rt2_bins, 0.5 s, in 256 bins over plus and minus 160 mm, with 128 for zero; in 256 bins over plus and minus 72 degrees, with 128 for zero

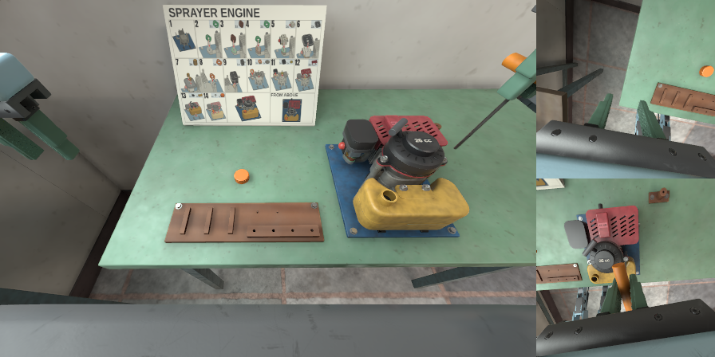R 456 -327 259, 0 0 -100, 15 -99 0, 15. L 414 320 188, 0 1 -100, 0 -100 -1, 44. Base. Head 0 54. Camera 212 0 398, 58 0 -81, 0 -100 0

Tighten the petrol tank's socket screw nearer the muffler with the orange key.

0 118 136 133 128 127 228 255 128 128 128 128 128 128 153 128 128 128 128 128
